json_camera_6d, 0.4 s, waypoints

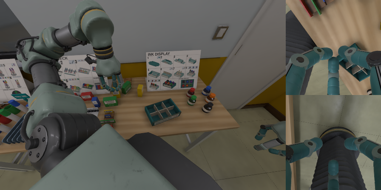R 485 201 383, 0 68 74, -23 72 -66, 40, tips 0 -28 147, 24 14 146, -24 14 147. L -128 -33 433, 0 68 73, -13 -72 68, 9, tips 0 17 146, 8 -5 147, -9 -5 146. Base. Head 39 47. Camera 1409, -1 -68 -73
{"right": {"position": [0.485, 0.201, 0.383], "rotation": [0.974, 0.166, -0.156, -0.228, 0.718, -0.658], "gripper": 0.040, "thumb": [0.000, -0.028, 0.147], "index": [0.024, 0.014, 0.146], "middle": [-0.024, 0.014, 0.147]}, "left": {"position": [-0.128, -0.033, 0.433], "rotation": [-0.991, 0.099, -0.087, -0.131, -0.724, 0.677], "gripper": 0.009, "thumb": [0.000, 0.017, 0.146], "index": [0.008, -0.005, 0.147], "middle": [-0.009, -0.005, 0.146]}, "base": [0.000, 0.000, 0.000], "head": [0.688, 0.821]}

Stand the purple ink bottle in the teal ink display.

{"right": {"position": [0.476, 0.198, 0.379], "rotation": [0.974, 0.158, -0.164, -0.227, 0.717, -0.659], "gripper": 0.040, "thumb": [0.000, -0.028, 0.147], "index": [0.024, 0.014, 0.147], "middle": [-0.024, 0.014, 0.147]}, "left": {"position": [-0.137, -0.032, 0.433], "rotation": [-0.992, 0.103, -0.077, -0.128, -0.724, 0.677], "gripper": 0.009, "thumb": [0.000, 0.017, 0.146], "index": [0.008, -0.005, 0.147], "middle": [-0.009, -0.005, 0.146]}, "base": [-0.078, 0.068, 0.067], "head": [0.687, 0.821]}
